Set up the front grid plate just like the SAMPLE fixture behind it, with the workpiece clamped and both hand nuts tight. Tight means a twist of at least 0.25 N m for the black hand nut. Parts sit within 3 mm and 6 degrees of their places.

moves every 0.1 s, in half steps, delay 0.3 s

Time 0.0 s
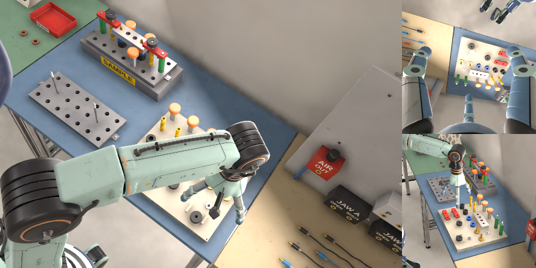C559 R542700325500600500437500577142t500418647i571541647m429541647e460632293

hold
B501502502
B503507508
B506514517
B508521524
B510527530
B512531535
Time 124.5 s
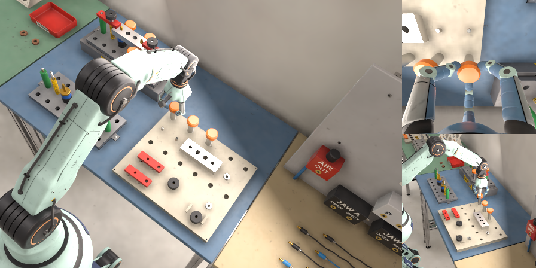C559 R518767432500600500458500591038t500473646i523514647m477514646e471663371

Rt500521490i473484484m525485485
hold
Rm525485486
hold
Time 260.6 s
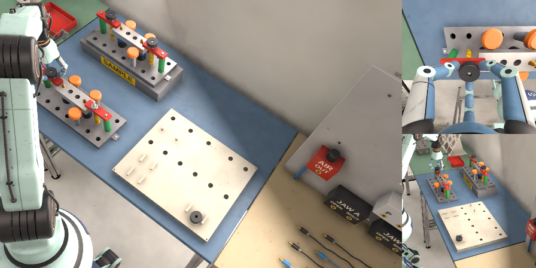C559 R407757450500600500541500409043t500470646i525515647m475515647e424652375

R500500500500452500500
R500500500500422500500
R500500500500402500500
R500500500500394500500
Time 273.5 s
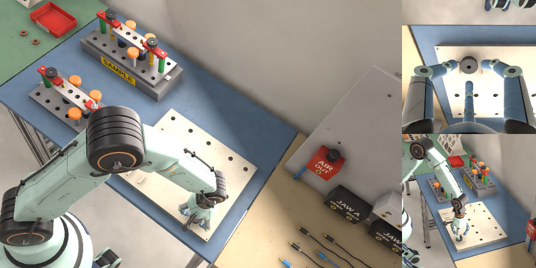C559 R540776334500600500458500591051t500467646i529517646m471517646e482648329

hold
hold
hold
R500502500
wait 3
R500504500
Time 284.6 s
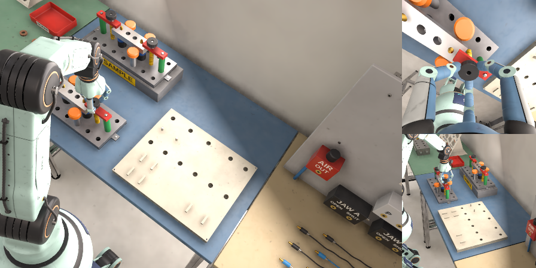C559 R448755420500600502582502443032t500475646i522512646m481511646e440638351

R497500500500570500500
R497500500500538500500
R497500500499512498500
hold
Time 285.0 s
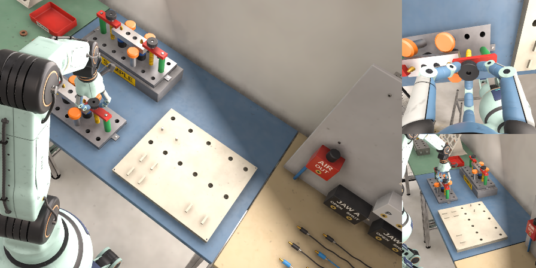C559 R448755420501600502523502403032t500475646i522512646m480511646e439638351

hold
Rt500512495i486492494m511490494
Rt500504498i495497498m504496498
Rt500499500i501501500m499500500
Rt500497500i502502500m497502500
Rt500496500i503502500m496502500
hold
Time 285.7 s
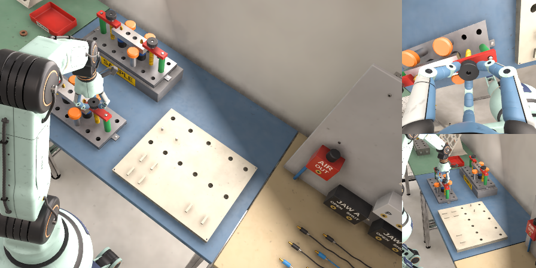C559 R448755420502600501512501401034t500474646i523512646m480511646e439638351

Rt500499500
Ri501501500m497502500
R500500500500494500500t500499500m497502500
R500500500500468500500t500499501i501501501m497502501
R503500500500436500500t500499501
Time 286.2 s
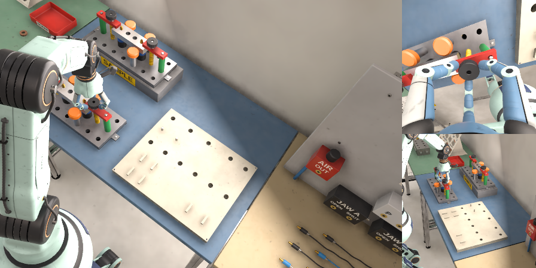C559 R447755420502600501512501401042t500470646i526514646m476513646e439638351

R503500500497412500500
R500500500497400500500i500501500
R500502500499390498500m500501500
R500500500499388498500
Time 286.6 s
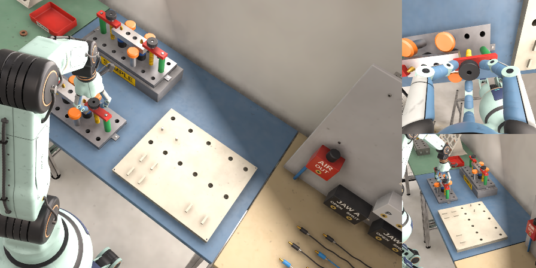C559 R448755420502600502536501407046t500469647i527515647m473515647e439638351

R500500500497390500500
R500500500497390500500
R500500500499392498500
R500500500499392498500
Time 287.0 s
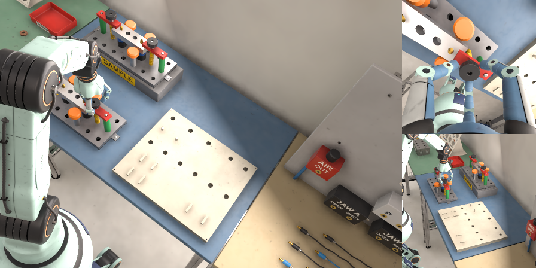C559 R448755420502600501587499451047t500469647i527516647m473516647e439638351

R500500500497390500500
R501500502497390500500
R501500502498388501500
R500500500498390501500
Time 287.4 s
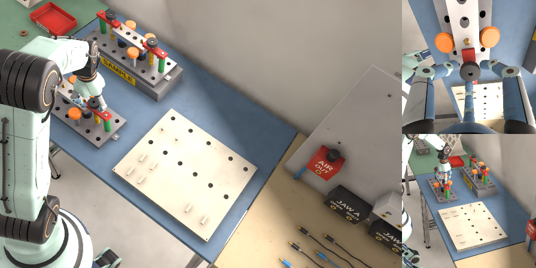C559 R448755420502600501591498540047t500469647i527516647m473516647e439638351

R500500500499392498500
R500500500499392498500
R500500500499390498500
R503502500498390501500
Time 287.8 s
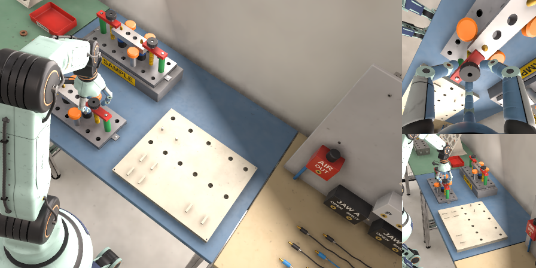C559 R448755420501600501541499591047t500469647i527516647m473516647e439638352

R500502500498390501500
R500500500499390498500
R500500500499392498500
R500500500500392500500
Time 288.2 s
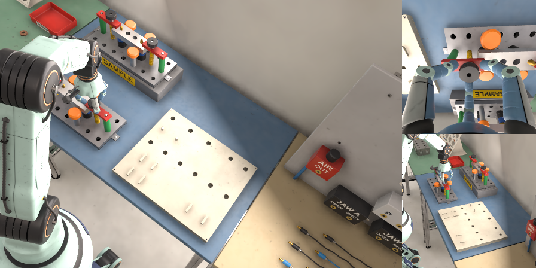C559 R448755420500600501452500588047t500469647i527516647m473516647e439638352

R501500502500392500500
R502500499500390500500
R502500499497392500500
R500500500499390498500
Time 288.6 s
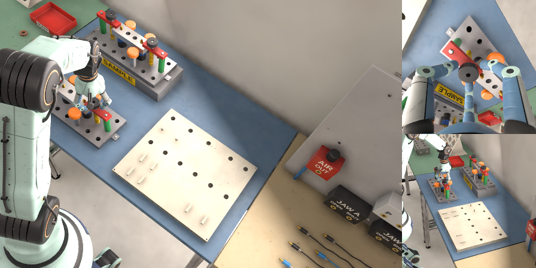C559 R448755420500600500403500524047t500469647i527516647m473516647e439638352

R500500500500390500500
R500500500500392500500
R501500502500410500500
R500500500500436500500
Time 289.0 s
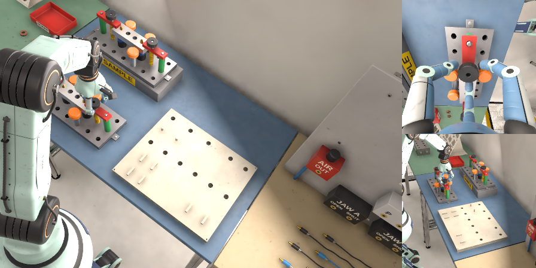C559 R448755420500600500416500445047t500469647i527516647m473516647e439639352

R500500500500464500500
R500500500500488500500
hold
hold
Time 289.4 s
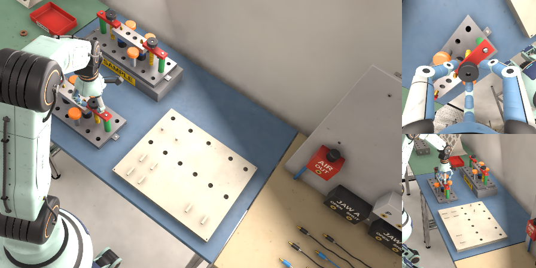C559 R448755421500600500469500405047t500469647i527516647m473516647e440638352

Rt500505500i496497500m505497500
hold
Rt500505500i496497500
Rt500501500i495497500m505497500
Ri495497500m501499500
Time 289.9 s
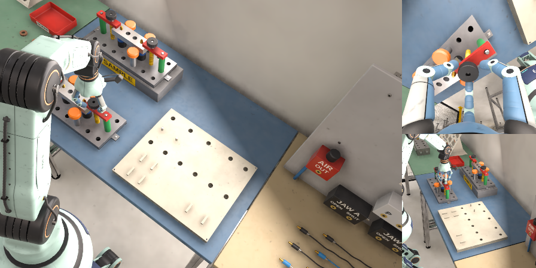C559 R448755421500600500474500404045t500470647i526516647m474516647e440639352

Ri495497500
R502500499500506500500t500506498i495497498m506496497
R500500500500532500500t500513495i488493493m515491493
R500502500500562500500t500518493i481490490m522488489
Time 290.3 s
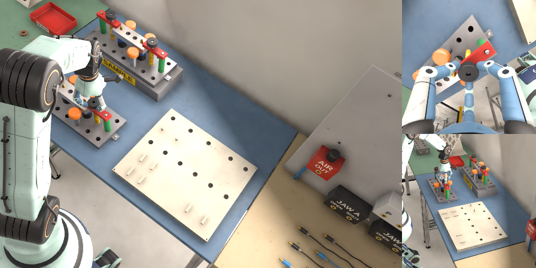C559 R448755421500600500474500404036t500472647i521512647m477513647e440639352

R500500500500590500500
R500500500500602500500t500517493i480490489m521486489
R500500500500608500500
R502500499500610500500t500519492i477489487m523484487
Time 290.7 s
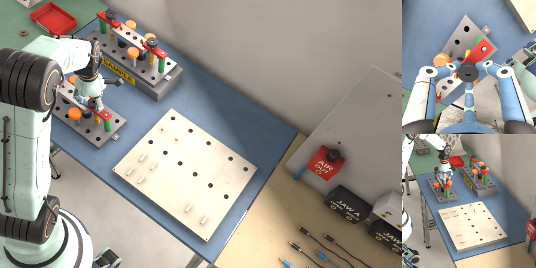C559 R448756421500600500451500413033t500474646i520510646m479513646e440639352

R502500499500614500500t500521491i475488486m525483485
R502500499500612500500t500521490i474487484m526482483
R502500499500612500500
R502500499500610500500m526481483
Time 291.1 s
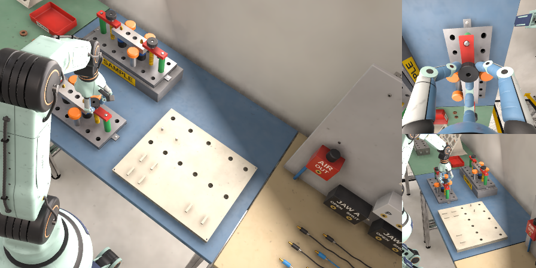C559 R448756421500600500404500474032t500475646i520511646m479514646e440639352

R502498499500612500500
R502498499500610500500
R502500499500612500500
R502500499500612500500
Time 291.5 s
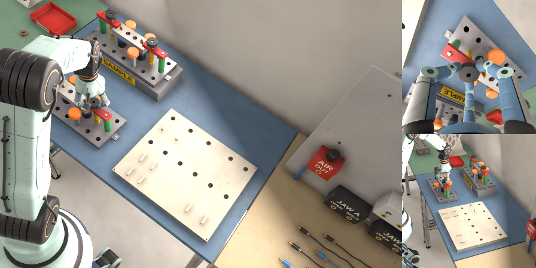C559 R448756421500600500411500545032t500476646i520511646m479514646e440639352

R503498498500610500500
R503498498500610500500
R503500498500610500500i473487484m525480484
R503500498500612500500
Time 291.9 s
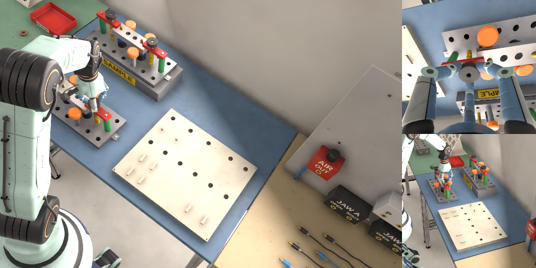C559 R448756421500600500484500599032t500476646i520511646m479514646e440639352

R503498498500612500500
R502498496500610500500
R502500496500610500500i472488484
R502500496500610500500
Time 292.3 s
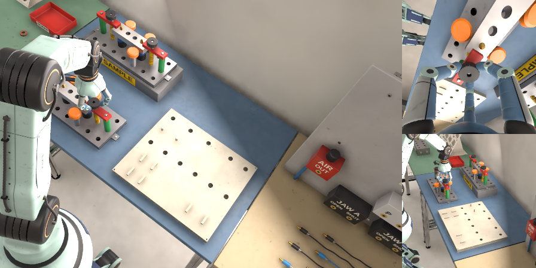C559 R448756421500600500554500584032t500476646i520511646m480514646e440639353

R502498496500612500500
R502500496500612500500
R501500494500612500500
R499498496500610500500
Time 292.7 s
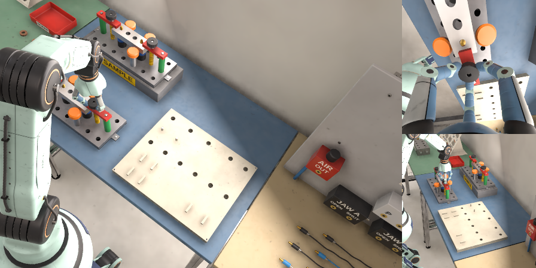C559 R448756421500600500600500507032t500475646i520511646m480513646e440639353

R500500497500610500500
R500500497500606500500
R499498496498590501500
R500498497498566501500i472490484m525481484
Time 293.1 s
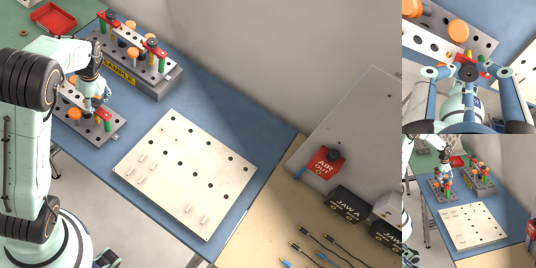C559 R448756421500600500571500430032t500475646i520511646m480513646e440639352

R499500498499538498500
hold
R499498498500502500500
hold
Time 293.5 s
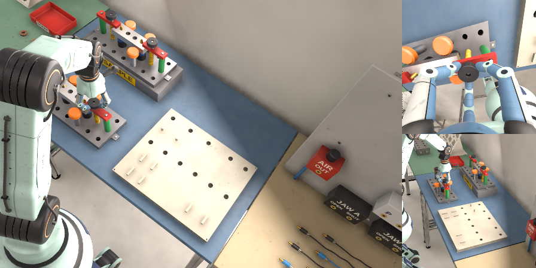C559 R448756421499600500513500401032t500475646i519511646m479512646e440639352

hold
Rt500516493i479491489m520486489
Rt500506498i493497497m507495497
Rt500499500i501501500m499500500
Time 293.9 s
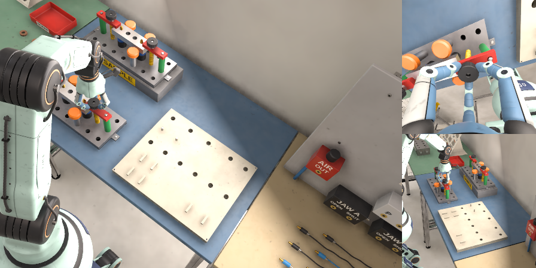C559 R448756421500600500507500400034t500474647i520511646m478512647e440639353

Rt500497500i502502500m498501500
R499500498t500496500i504503500m496502500
Rt500495500i507504500m495503500
Rt500496500
Rt500499500i504502500m498502500
R500500500500494500500
R500500500500468500500t500501500
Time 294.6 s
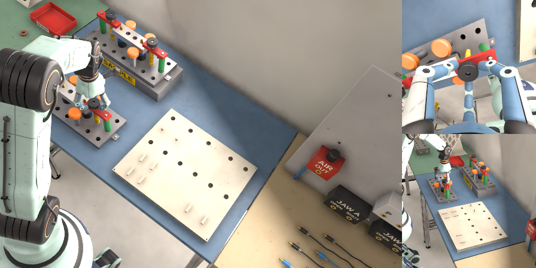C559 R448756420500600500507500400045t500468647i525515646m473515647e440639352

R500500500500436500500
R500500500500412500500
R500500500500396500500
R500500500500392500500
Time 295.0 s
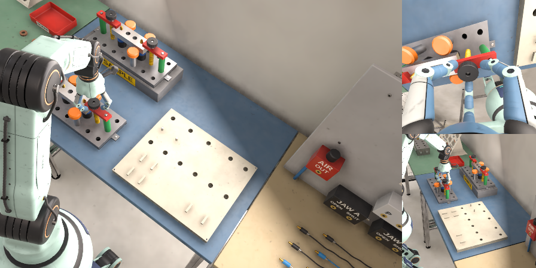C559 R448756420500600500524500403048t500468647i528516646m472516647e440639352

R500500500500392500500
R501500502500392500500
R501500502500390500500
R500500500500388500500
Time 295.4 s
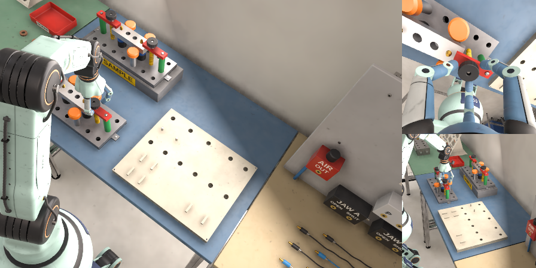C559 R448756420500600500585500447048t500468647i528516646m472516647e440639352

R500500500498390501500
R500500500498390501500
R500500500500390500500
R500500500500388500500
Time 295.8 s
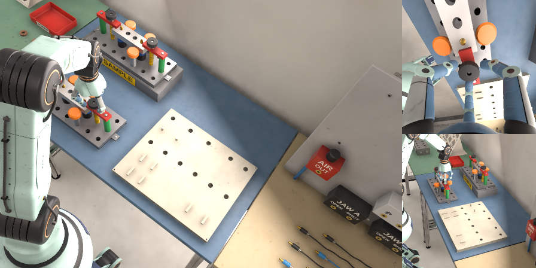C559 R448756420500600500596500527048t500468647i528516646m472516647e440639352

R500500500500390500500
R500500500500390500500
R500500500500392500500
R498500501500388500500
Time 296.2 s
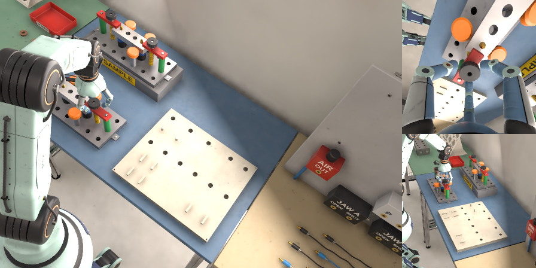C559 R448756421500600500554500584048t500468647i528516646m472516647e440639352

R498500501500392500500
R500500500500392500500
R500500500500388500500
R500500500500388500500
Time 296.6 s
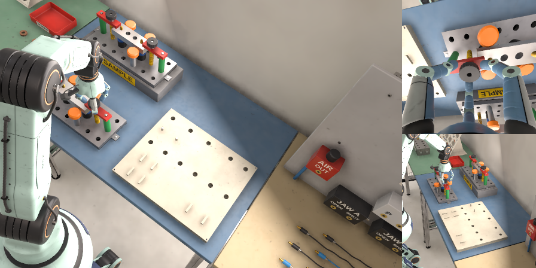C559 R448756421500600500465500594048t500468647i528516646m472516647e440639352

R501500502499392498500
R501500502499390498500
R500500500500388500500
R499500498500392500500
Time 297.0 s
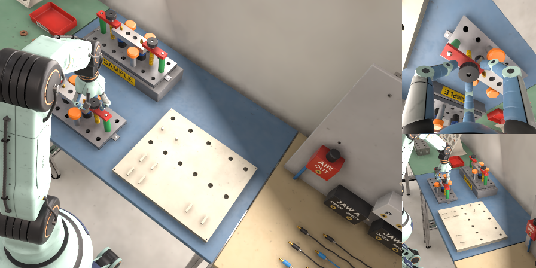C559 R448756421500600500412500547048t500468647i528516646m472516647e440639352

R500500500500392500500
R500500500500392500500
R500500500500392500500
R500500500500408500500
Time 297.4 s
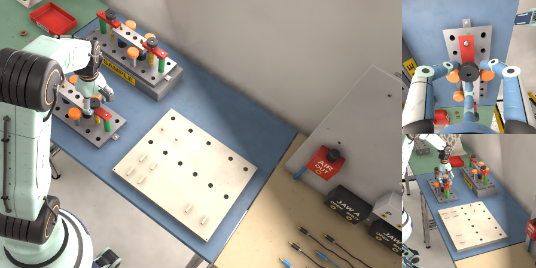C559 R448756421500600500410500457048t500468647i528516646m472516647e440639353

R500500500500432500500
R500500500500464500500
R500500500500488500500
hold
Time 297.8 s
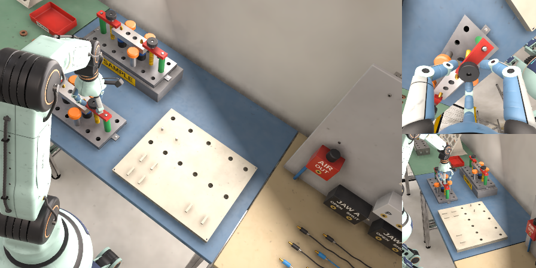C559 R448756421500600500461500408048t500468647i528516646m472516647e440639353

hold
Rt500505500i496498500m505497500
hold
Rt500505500i496498500m505497500
Rt500505500i496498500m505497500
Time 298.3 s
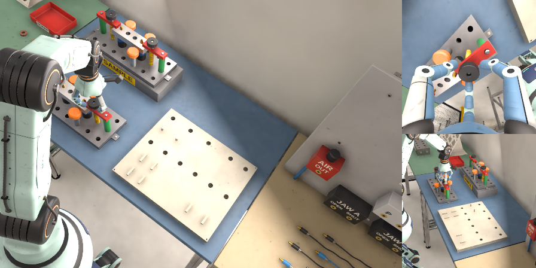C559 R448756421500600500471500404048t500468647i528516646m472516647e440639353

Rt500505500i496498500m505497500
Rt500501500i496497500m501500499
Rt500505498i495497498m507496497
Rt500513494i485491492m517490491
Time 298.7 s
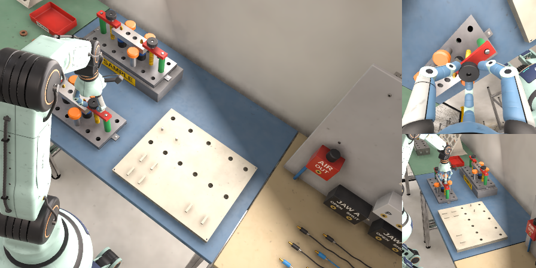C559 R448756421500600500471500404037t500474647i523514646m477513647e440639353

Rt500516493i481489490m521487489
Ri482489491
Ri483489491m519488490
hold
R500500500500506500500
R500500500500532500500
R500500500500564500500
R500500500500588500500
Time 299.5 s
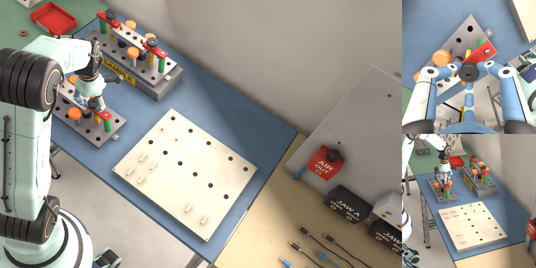C559 R448756421500600500471500404032t500476646i521513646m479512646e440639353

R500500500500602500500t500516493i481489490m519486489
R500500500500608500500t500518492i479488489m522485488
R500500500500610500500t500521490i476487486m524483485
R500500500500610500500i475486485m525483484
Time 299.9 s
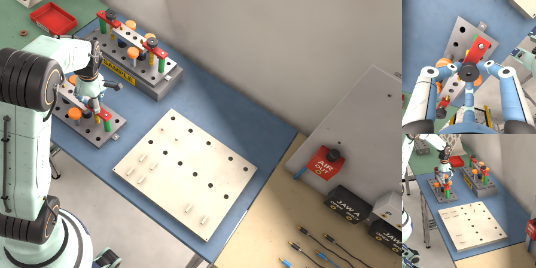C559 R448756421500600500433500425032t500476646i521512646m480513646e440639353

R502500499500612500500
R502498499500610500500t500521490i476486486
R500498500500610500500
R500500500500612500500
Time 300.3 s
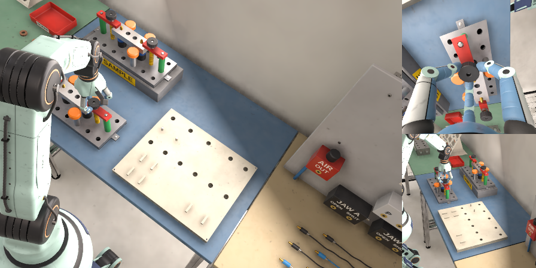C559 R448756421500600500400500498032t500476646i521512646m480513646e440639353

R502500499500610500500
R502498499500610500500
R500498500500610500500m524482485
R500500500501610502500
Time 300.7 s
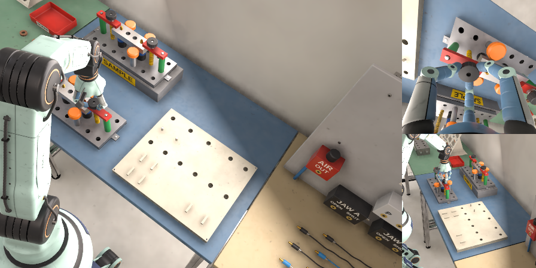C559 R448756421500600500431500572031t500476646i521512646m480513646e440639353

R502498499501612502500
R502498499500612500500
R500500500500610500500
R500498500500610500500
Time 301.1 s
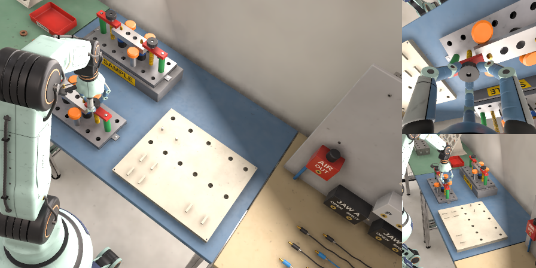C559 R448756421500600500506500600031t500476646i521512646m480512646e440639353

R500498500500610500500
R500500500500612500500
R500500500500612500500m524481485
R500498500500610500500
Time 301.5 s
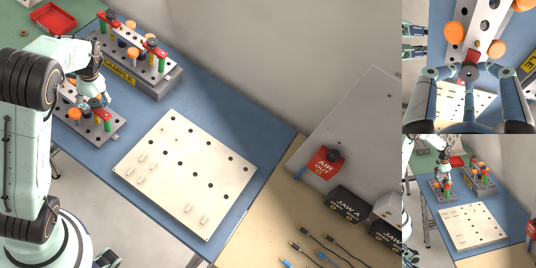C559 R448756421500600500571500571031t500476646i521512646m480512646e440639353

R500498500502608499500
R500500500502612499500
R500500500500610500500
R500498500500612500500
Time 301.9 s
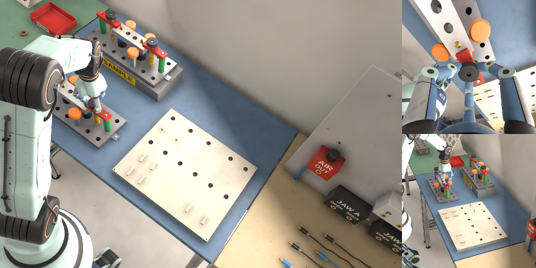C559 R448756421499600500599501485031t500476646i521512646m480512646e440639353

R500498500500606500500
R500500500500590500500
R500500500500566500500
R500498500499536498500
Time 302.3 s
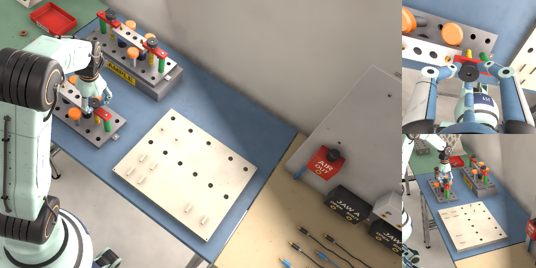C559 R448756421500600500555500417031t500476646i521512646m480512646e440639353

R500498500499512498500
R500500500500502500500
hold
hold
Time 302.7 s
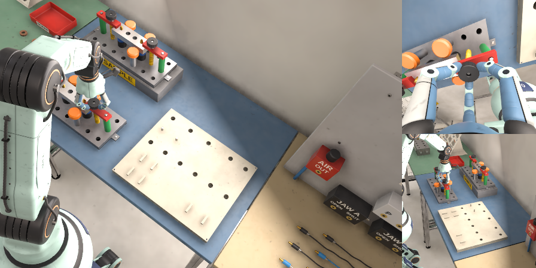C559 R448756421500600500509500400031t500476646i521512646m480512646e440639353

Rt500516493i482489490m519486489
Rt500506498i493496497m507495497
Rt500499500i501500500m499500500
Rt500497500i503501500m497501500
Rt500495500i504502500m496502500
Rt500494500i506503500m494503500
Ri504502501
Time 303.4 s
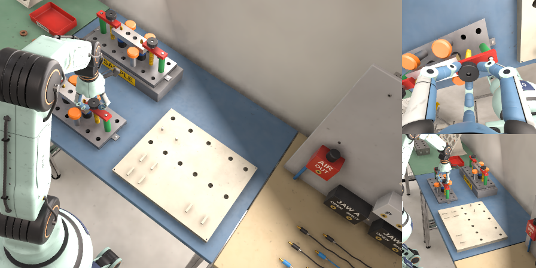C559 R448756421500600500507500400035t500474647i522513646m478513647e440639353

Rt500498500m497501500
R500500500500494500500
R500500500500468500500
R500500500500438500500
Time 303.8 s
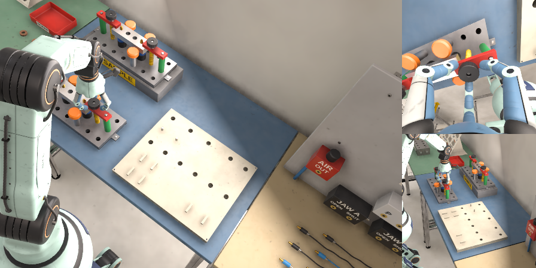C559 R448756421500600500507500400047t500468647i527516646m473516647e440639353

R500500500500412500500
R500500500500396500500
R500500500500390500500
R500500500500390500500
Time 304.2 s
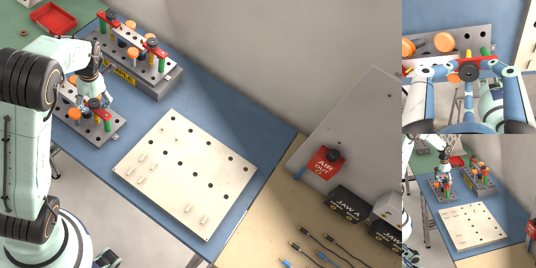C559 R448756421500600500539500408048t500468647i528516647m472516647e440639353

R500500500500392500500
R500500500500392500500
R500500500500390500500
R500500500500390500500
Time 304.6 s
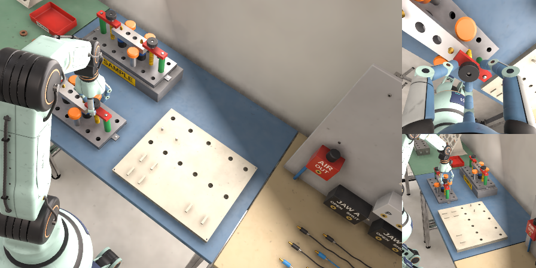C559 R448756421500600500594500465048t500468647i528516647m472516647e440639353

R500500500498390501500
R500500500498388501500
R500500500500392500500
R502500499500390500500
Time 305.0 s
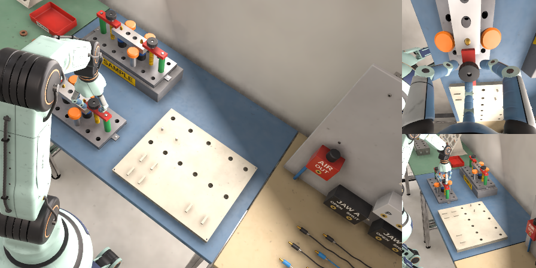C559 R448756421500600500589500546048t500468647i528516647m472516647e440639353

R502500499500390500500
R500500500500390500500
R500500500500392500500
R500500500500390500500
